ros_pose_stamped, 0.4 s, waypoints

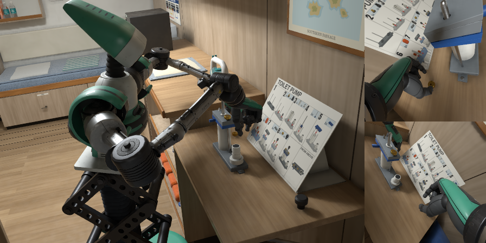R 490 -142 1043, 0 -1 -100, 65 76 -1, 10, tips 15 29 124, 15 65 125, 7 43 74, -10 40 66, -22 39 59. L 473 265 854, -1 0 -100, -85 52 0, 27, tips 15 -18 124, 15 -75 125, 7 -44 74, -10 -40 66, -22 -39 60. Base. Camera 434 -1132 1550, -13 90 -42, 99 9 -10
right_pose: {position: {x: 0.4895, y: -0.1417, z: 1.0430}, orientation: {x: 0.344, y: 0.939, z: -0.003, w: 0.000}}
right_gripper: {position: 0.0102}
right_thumb: {thumb_x: 0.0150, thumb_y: 0.0290, thumb_z: 0.1243}
right_index: {index_x: 0.0153, index_y: 0.0650, index_z: 0.1252}
right_middle: {middle_x: 0.0065, middle_y: 0.0434, middle_z: 0.0738}
right_ring: {ring_x: -0.0099, ring_y: 0.0403, ring_z: 0.0660}
right_little: {little_x: -0.0217, little_y: 0.0390, little_z: 0.0594}
left_pose: {position: {x: 0.4731, y: 0.2646, z: 0.8538}, orientation: {x: 0.489, y: -0.872, z: 0.000, w: 0.004}}
left_gripper: {position: 0.0271}
left_thumb: {thumb_x: 0.0152, thumb_y: -0.0175, thumb_z: 0.1239}
left_index: {index_x: 0.0152, index_y: -0.0753, index_z: 0.1253}
left_middle: {middle_x: 0.0067, middle_y: -0.0440, middle_z: 0.0737}
left_ring: {ring_x: -0.0096, ring_y: -0.0404, ring_z: 0.0656}
left_little: {little_x: -0.0216, little_y: -0.0390, little_z: 0.0595}
base: {forward: 0.0000, left: 0.0000, turn_left: 0.000}

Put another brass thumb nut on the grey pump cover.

right_pose: {position: {x: 0.4898, y: -0.1420, z: 1.0431}, orientation: {x: 0.344, y: 0.939, z: -0.003, w: 0.000}}
right_gripper: {position: 0.0096}
right_thumb: {thumb_x: 0.0150, thumb_y: 0.0291, thumb_z: 0.1243}
right_index: {index_x: 0.0147, index_y: 0.0651, index_z: 0.1250}
right_middle: {middle_x: 0.0065, middle_y: 0.0435, middle_z: 0.0739}
right_ring: {ring_x: -0.0099, ring_y: 0.0404, ring_z: 0.0655}
right_little: {little_x: -0.0215, little_y: 0.0390, little_z: 0.0594}
left_pose: {position: {x: 0.4710, y: 0.2774, z: 0.8377}, orientation: {x: 0.564, y: -0.826, z: 0.000, w: 0.000}}
left_gripper: {position: 0.0272}
left_thumb: {thumb_x: 0.0153, thumb_y: -0.0174, thumb_z: 0.1239}
left_index: {index_x: 0.0154, index_y: -0.0754, index_z: 0.1253}
left_middle: {middle_x: 0.0066, middle_y: -0.0440, middle_z: 0.0738}
left_ring: {ring_x: -0.0097, ring_y: -0.0406, ring_z: 0.0648}
left_little: {little_x: -0.0213, little_y: -0.0396, little_z: 0.0590}
